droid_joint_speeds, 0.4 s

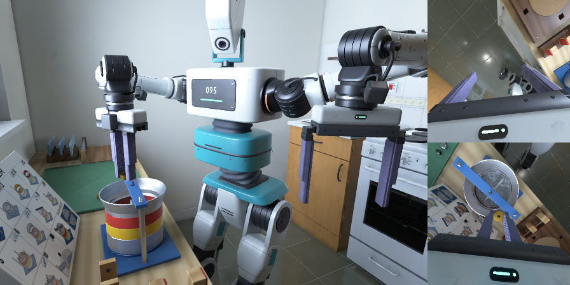R joints 99 8 -89 80 -81 94 -123, 466 11 244, -1 -1 -100, -26 97 0, 27. L joints 42 117 -36 122 112 -87 54, 270 470 274, 0 0 -100, 64 -77 0, 128. Torso joints 366. Base. Camera 750 609 484, -69 -68 -24, -70 71 1

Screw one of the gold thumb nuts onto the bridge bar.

[-0.04, -0.49, 0.00, -0.59, -0.05, 0.00, -0.56, 0.81, 0.00, 0.00, 0.00, 0.00, 0.00, 0.00, 0.00, 0.00, 0.000, 0.000, 0.000, 0.000]
